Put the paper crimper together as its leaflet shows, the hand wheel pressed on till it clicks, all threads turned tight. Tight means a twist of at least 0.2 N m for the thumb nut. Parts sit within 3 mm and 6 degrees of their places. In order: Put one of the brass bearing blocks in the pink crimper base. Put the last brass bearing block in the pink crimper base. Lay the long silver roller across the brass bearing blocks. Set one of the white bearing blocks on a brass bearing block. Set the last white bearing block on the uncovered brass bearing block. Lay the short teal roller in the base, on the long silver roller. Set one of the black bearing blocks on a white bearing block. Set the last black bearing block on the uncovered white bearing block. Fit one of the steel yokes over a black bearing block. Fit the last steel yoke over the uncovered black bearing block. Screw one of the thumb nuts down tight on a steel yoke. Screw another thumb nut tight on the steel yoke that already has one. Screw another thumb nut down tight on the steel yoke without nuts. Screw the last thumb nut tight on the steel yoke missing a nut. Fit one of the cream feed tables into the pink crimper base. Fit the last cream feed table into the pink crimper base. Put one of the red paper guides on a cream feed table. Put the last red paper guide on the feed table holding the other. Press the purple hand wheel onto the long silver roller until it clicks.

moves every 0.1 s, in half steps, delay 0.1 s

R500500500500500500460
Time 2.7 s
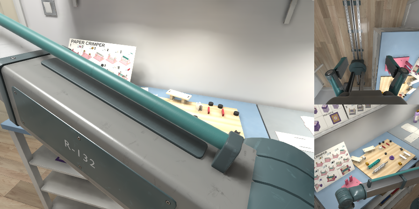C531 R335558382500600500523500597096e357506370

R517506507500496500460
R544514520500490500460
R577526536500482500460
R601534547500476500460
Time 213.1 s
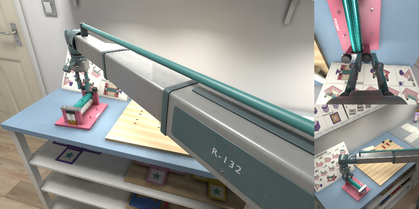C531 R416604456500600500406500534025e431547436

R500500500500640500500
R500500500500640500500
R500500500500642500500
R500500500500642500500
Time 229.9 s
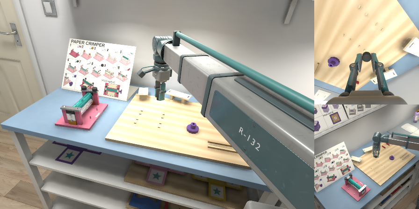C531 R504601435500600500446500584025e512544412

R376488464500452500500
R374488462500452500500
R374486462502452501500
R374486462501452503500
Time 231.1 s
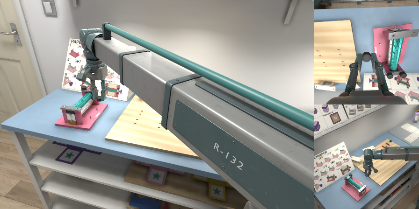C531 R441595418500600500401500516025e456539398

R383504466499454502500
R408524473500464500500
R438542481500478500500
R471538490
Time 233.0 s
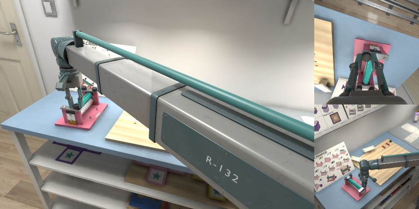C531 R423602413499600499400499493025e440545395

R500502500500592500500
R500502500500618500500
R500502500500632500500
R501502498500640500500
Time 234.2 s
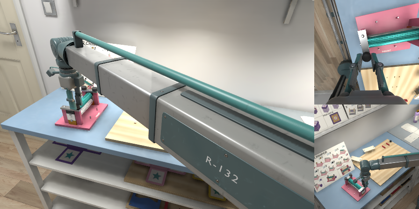C531 R423602412500600501548499588025e440545393

R498502499500642500500
R498502499500642500500
R500502500500642500500
R500502500500642500500
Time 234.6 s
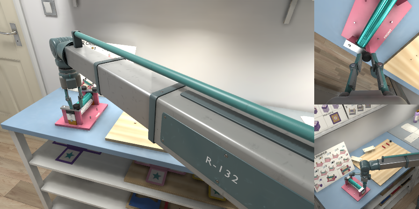C531 R423602412501600501597499525025e440545393

R500502500500642500500
R500502500500642500500
R500502500500642500500
R500502500500642500500
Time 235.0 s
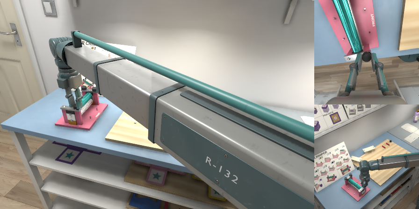C531 R423602412501600500590499456025e439545394

R500502500500642500500
R500502500500642500500
R500502500500642500500
R500502500500638500500
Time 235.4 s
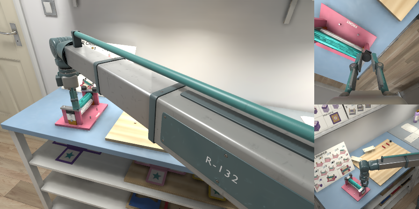C531 R423602412501600499520499402025e439545394

R500502500500624500500
R500502500500602500500
R500502500500566500500
R500502500500534500500
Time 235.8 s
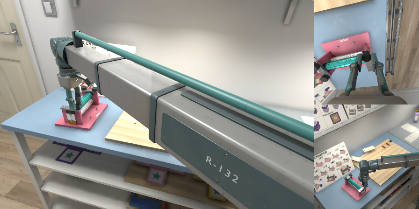C531 R423602412500600499454499411025e440545395

hold
hold
hold
hold
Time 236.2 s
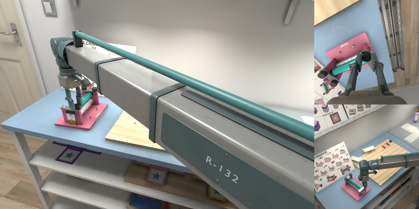C531 R423602412500600499446499416025e440545395

R500502500501472498510
R500502500500444500509
R500502500500408500500
R500502500500382500500
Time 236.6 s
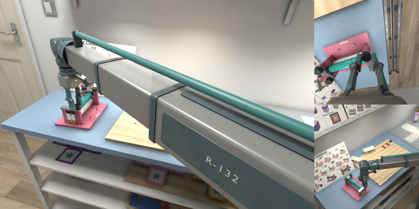C531 R423603412500600499468499405032e440546395

R500500500502366501500
R500500500500362500500
R500500500500360500500
R500500500500360500500
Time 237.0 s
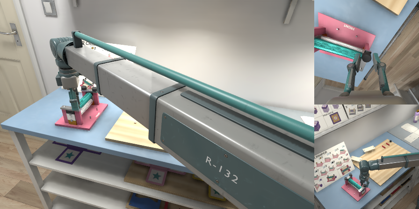C531 R423603412501600500543499410034e440546394

R500500500500360500500
R500500500500360500500
R500500500500360500500
R500500500500360500500
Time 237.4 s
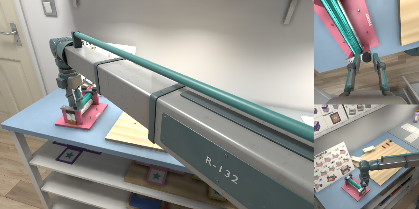C531 R423603412501600500595499469034e440546394

R500500500500360500500
R500500500500360500500
R500500500500360500500
R500500500500360500500
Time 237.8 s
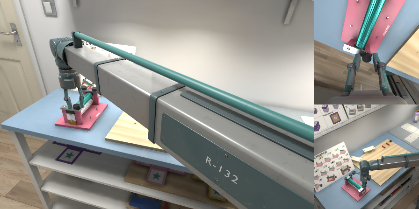C531 R423603412500600501589500546034e440546394

R500500500500360500500
R500500500500362500500
R500500500500362500500
R500500500500360500500
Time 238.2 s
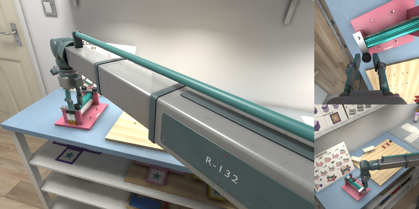C531 R423603412500600501529500596034e440546394

R500500500500360500500
R501500498500360500500
R501500498500360500500
R501500498500360500500
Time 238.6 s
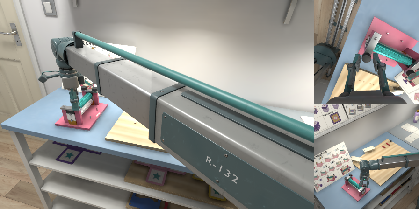C531 R423603412499600500460500592034e440546394

R500500500500360500500
R500500500500364500500
R500500500500378500500
R500500500500404500480
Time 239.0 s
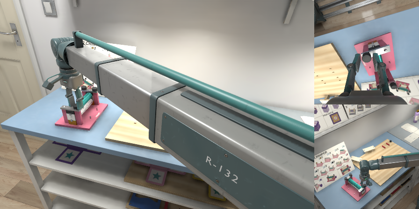C531 R423603412499600499404500528034e440546394

R500500500500460500500
R500500500500522500500
R500500500502578501500
R500500500502614501500
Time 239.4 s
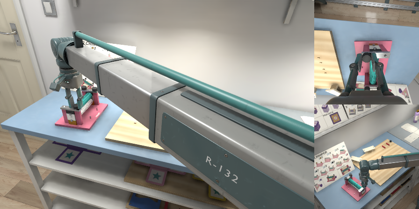C531 R423603412499600499403500525025e440546394

R500500500500630500500
R500500500500638500500
R500500500500640500500
R500500500500640500500
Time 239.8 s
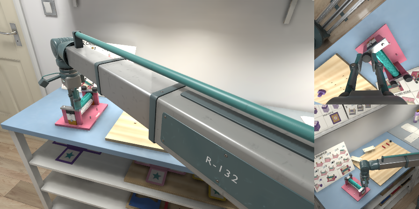C531 R423603412499600500439499579024e440546394

R500500500500640500500
R500500500500640500500
R500500500500640500500
R500500500500640500500
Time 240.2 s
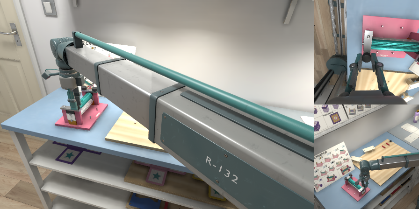C531 R423603412500600501524499597024e440546394

R501500498500640500500
R501500498500640500500
R501500498500640500500
R501500498500640500500
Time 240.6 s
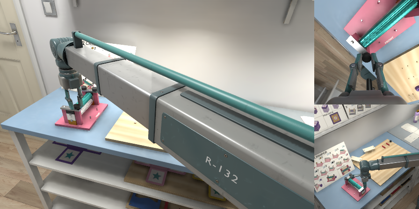C531 R423603412500600501587500550024e440546394

R501500498500640500500
R501500498500640500500
R501500498500640500500
R501500498500640500500
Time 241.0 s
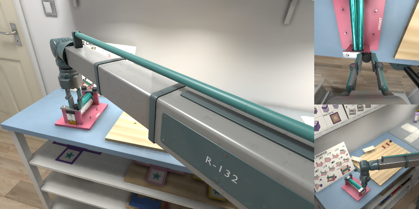C531 R423603412500600500596500473024e440546394

R501500498500640500500
R501500498500640500500
R501500498500640500500
R498500499500640500500
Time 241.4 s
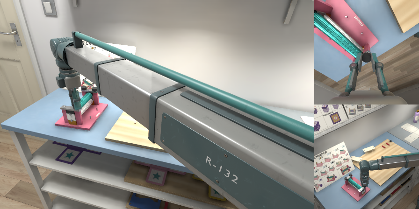C531 R423603412501600500547500412024e440546394

R498500499500640500500
R498500499500638500500
R500500500500622500500
R500500500500600500500
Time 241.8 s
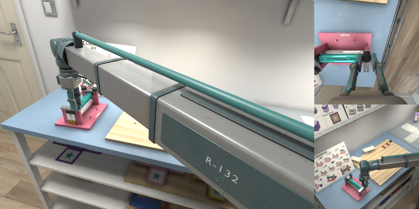C531 R423603412501600500472500404024e440546394

R500500500500564500500
R500500500500534500500
hold
hold
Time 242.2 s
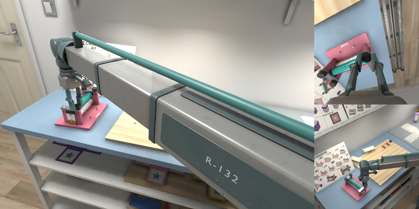C531 R423603412500600500446500416024e440546394

hold
hold
R500500500500474500510
R500500500500444500500
R500500500500408500500
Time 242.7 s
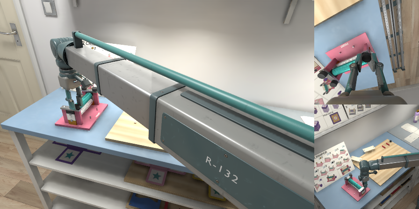C531 R423603412500600500452500413024e440546394

R500500500500384500500
R500500500500368500500
R500500500500362500500
R500500500498360499500
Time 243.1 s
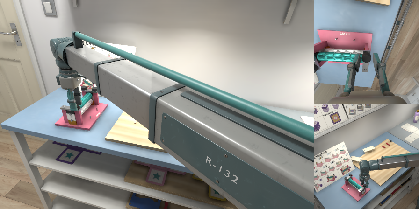C531 R423603412501600500515500401034e440546394

R500500500498360499500
R500500500500360500500
R500500500500360500500
R500500500500360500500
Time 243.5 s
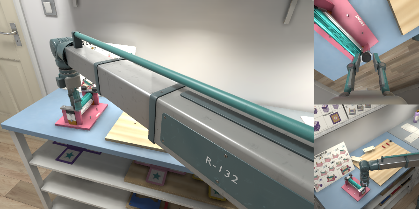C531 R423603412501600500581500442034e440546394

R500500500500360500500
R500500500500360500500
R500500500500360500500
R500500500500360500500
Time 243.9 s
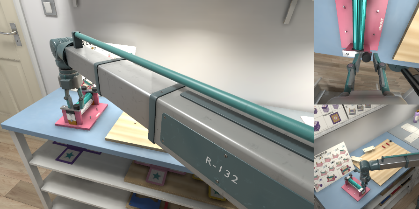C531 R423603412500600501600500508034e440546394

R500500500500360500500
R500500500500360500500
R500500500500360500500
R500500500500360500500
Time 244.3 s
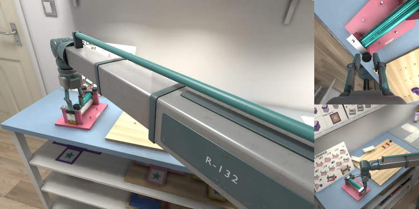C531 R423603412500600501555500583034e440546394

R500500500500360500500
R500500500500360500500
R500500500500360500500
R500500500500362500500
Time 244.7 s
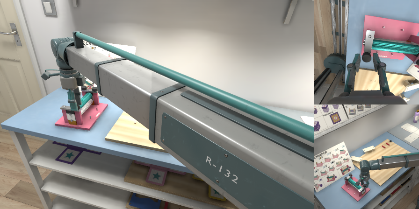C531 R423603412499600500479500598034e441546394

R500500500500360500500
R500500500500360500500
R500500500500362500500
R500500500502378501500
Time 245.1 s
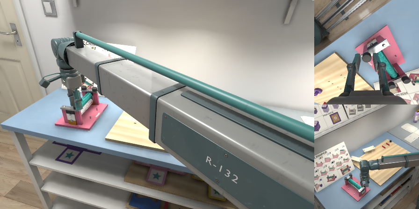C531 R423603412499600499415500553034e440546394

R500500500502404501480
R500500500500462500500
R500500500500522500500
R500500500500578500500
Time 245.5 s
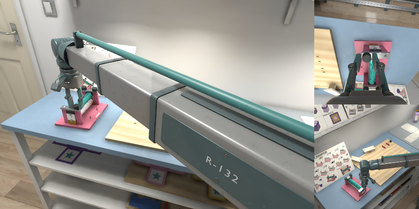C531 R423603412499600500400499509025e440546394

R500502500500614500500
R500502500500632500500
R500502500500638500500
R500502500500638500500
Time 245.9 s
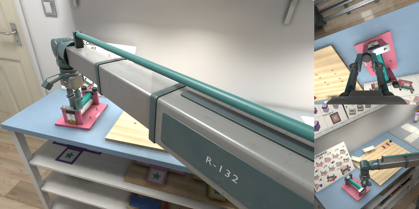C531 R423603412499600500425499566025e441546394

R500502500500640500500
R500502500500640500500
R500502500500640500500
R500502500500640500500
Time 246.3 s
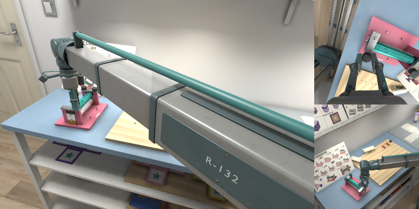C531 R423603412499600501494499600025e440546394

R500502500500640500500
R500502500500640500500
R500502500500640500500
R500502500500640500500
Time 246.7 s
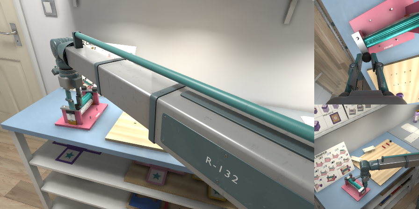C531 R423603412500600501568500574025e440546394

R500502500500640500500
R500502500500640500500
R500502500500640500500
R500502500500640500500
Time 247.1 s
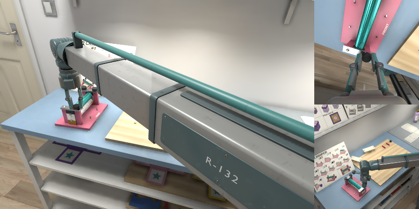C531 R423603412500600501599500512025e440546394

R500502500500640500500
R500502500500640500500
R500502500500640500500
R500502500500640500500
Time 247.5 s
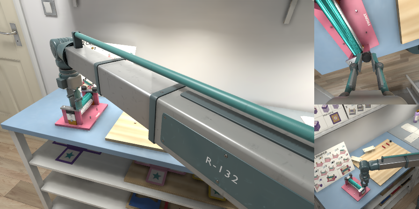C531 R423603412501600500578500437025e440546394

R500502500500640500500
R500502500500640500500
R500502500500638500500
R500502500500622500500
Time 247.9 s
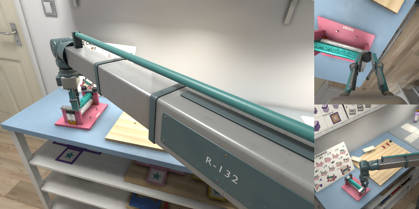C531 R423603412501600500499500400025e440546394

R500502500500602500500
R500502500500566500500
hold
hold
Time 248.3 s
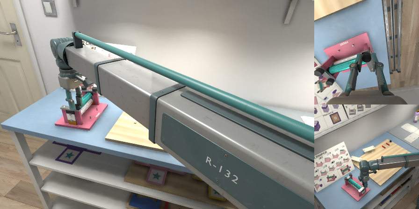C531 R423603412500600500448500415025e440546394

hold
hold
R500502500500472500510
R500502500500442500509
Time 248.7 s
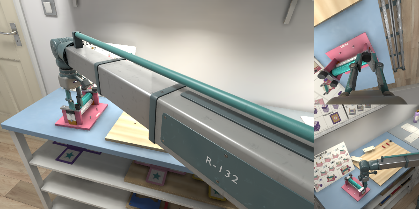C531 R423603412500600500446500416025e440546394

R500502500500406500500
R500500500500384500500
R500498500500368500500
R500500500500362500500
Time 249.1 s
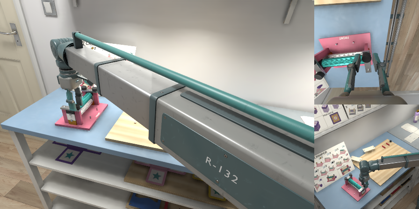C531 R423603412501600500495500400034e440546394

R500500500500360500500
R500500500500360500500
R500500500500360500500
R500500500500360500500
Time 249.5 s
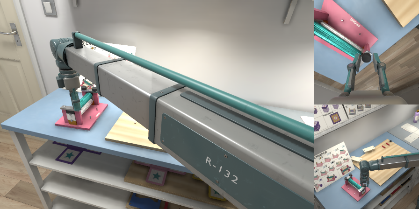C531 R423603412501600500568500427034e440546394

R500500500500360500500
R500500500500360500500
R500500500500360500500
R500500500500360500500
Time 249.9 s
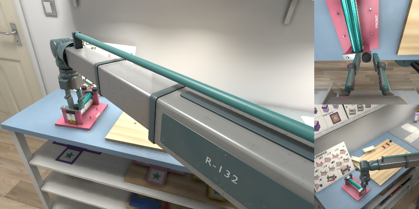C531 R423603412500600501600500498034e440546394

R500500500500360500500
R500500500500362500500
R500500500501362498500
R500500500501360498500
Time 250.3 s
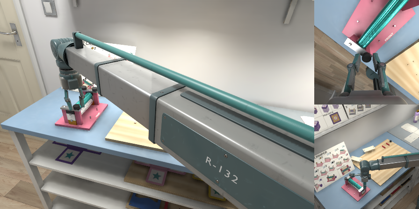C531 R423603412500600501571500570034e440546394

R500500500500360500500
R500500500500360500500
R500500500500360500500
R500500500500360500500
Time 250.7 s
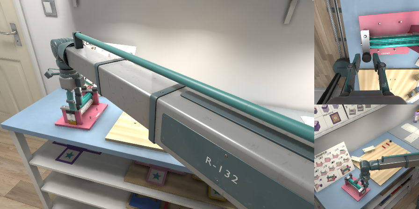C531 R423603412499600500499500600034e441546394

R500500500500360500500
R500500500500360500500
R500500500500360500500
R500500500500364500500
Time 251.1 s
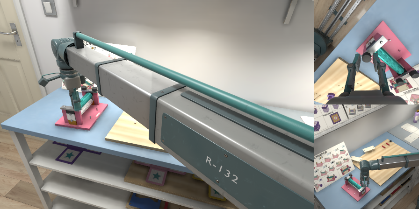C531 R423603412499600500427500569034e441546394

R500500500500378500500
R500500500500404500480
R500500500500460500500
R500500500500522500500
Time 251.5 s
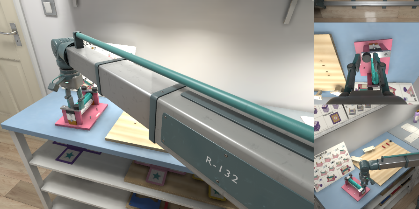C531 R423603412500600499401500510034e440546394

R500500500500578500500
R500500500500612500500
R500500500500630500500
R500500500500638500500
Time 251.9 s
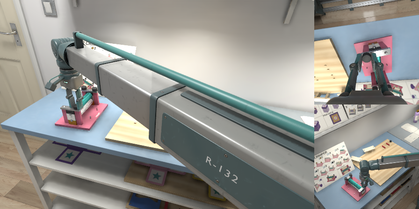C531 R423603412499600500413500549024e441546394

R500500500500640500500
R500500500500640500500
R500500500500640500500
R500500500500640500500
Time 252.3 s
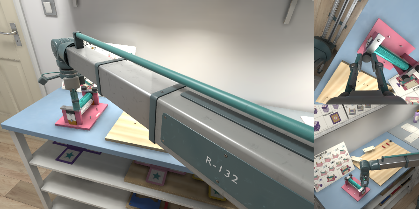C531 R423603412499600500475499597024e441546394

R500500500500640500500
R500500500500640500500
R500500500500640500500
R500502500500640500500
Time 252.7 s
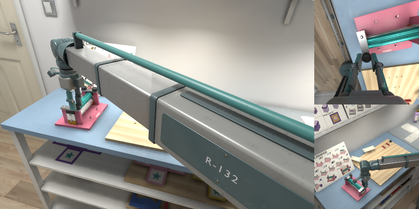C531 R423603412500600501552499586024e440546393

R500502500500640500500
R500502500500640500500
R500502500500640500500
R500502500500640500500
